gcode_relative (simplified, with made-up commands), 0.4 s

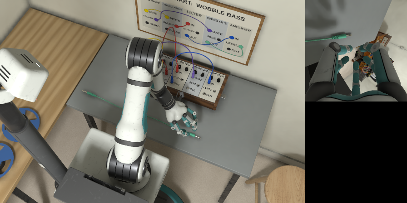R 402 -104 904, -13 -68 -72, -70 -46 55, 41, tips 0 -29 147, 27 -9 147, 17 23 146, -17 23 146, -27 -9 146. Base. Camera -238 -257 2347, 43 22 -88, 41 -91 -3

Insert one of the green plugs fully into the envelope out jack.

G91 G1 X9.1 Y-9.5 Z-33.7 A0.3 B0.4 C0.0 S41.5
